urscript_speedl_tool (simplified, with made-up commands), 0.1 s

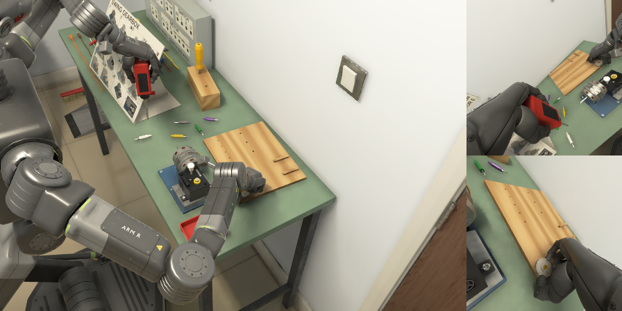R 59 984 779, 0 100 0, 56 0 83, 18, tips 17 23 107, 17 69 108, 6 44 66, -9 40 59, -21 40 54. L -237 706 968, 0 100 0, -94 0 -35, 35, tips 5 -20 123, 22 -69 125, 5 -71 126, -13 -71 122, -27 -67 109. Base. Camera 992, 2 72 69, 100 -3 0

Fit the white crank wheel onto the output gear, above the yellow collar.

right: speedl(in_tool([-0.001, -0.002, -0.027, 0.00, 0.00, 0.00]), a=5)
right: rq_move(246)
right: set_thumb([0.000, 0.000, 0.000])
right: set_index([0.000, 0.000, 0.000])
right: set_middle([0.000, 0.005, -0.010])
right: set_ring([0.000, 0.000, 0.000])
right: set_little([0.000, 0.000, 0.000])
left: speedl(in_tool([0.000, 0.000, 0.000, 0.00, 0.00, 0.00]), a=5)
left: rq_move(201)
left: set_thumb([0.000, 0.000, 0.000])
left: set_index([0.000, 0.000, 0.000])
left: set_middle([0.000, 0.000, 0.000])
left: set_ring([0.000, 0.000, 0.000])
left: set_little([0.000, 0.000, 0.000])
set_base([0.000, 0.000, 0.00])
